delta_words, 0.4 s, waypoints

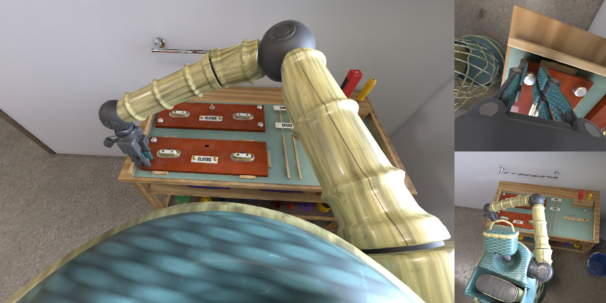R -319 643 407, 1 100 -2, 5 2 100, 22. Base. Camera 696, 0 82 57, 100 0 0

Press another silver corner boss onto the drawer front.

R down 12 near 1 tipaway 0 close 21 B500500500
